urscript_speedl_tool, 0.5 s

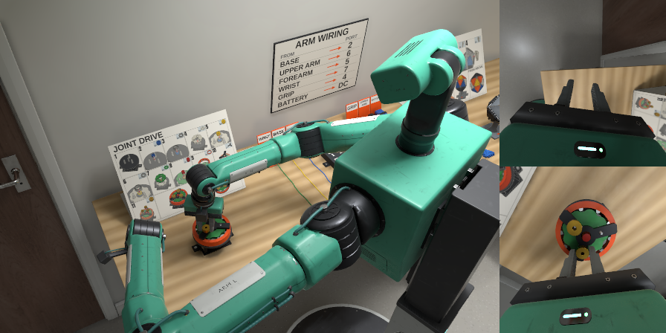R -131 1089 872, 0 100 1, 99 1 -12, 25. L -318 1051 678, -33 94 8, -28 -18 94, 36. Base. Camera 1996, 0 69 72, 100 -1 0

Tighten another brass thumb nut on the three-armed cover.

speedl(in_tool([0.000, 0.000, -0.001, -0.01, -0.01, 0.89]), a=5) # right
rq_move(221) # right
speedl(in_tool([0.000, 0.000, 0.000, 0.00, 0.00, 0.00]), a=5) # left
rq_move(172) # left
set_base([0.000, 0.000, 0.000])
